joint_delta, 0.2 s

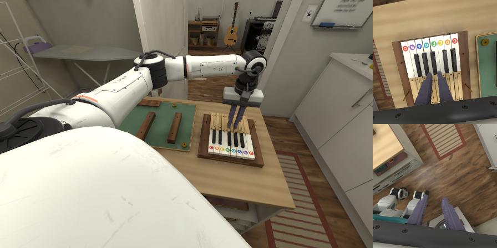R joints 88 70 -58 130 -70 113 -116, 310 -290 1075, 0 0 -100, -1 -100 0, 40. L joints 85 38 -84 77 -95 92 -104, 554 244 933, 0 0 -100, -61 79 0, 15. Torso joints 376. Base. Head 48 44. Camera 125 61 1349, 48 53 -70, 75 -67 0

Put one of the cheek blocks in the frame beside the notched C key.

L505499502498503507499500 B500500500
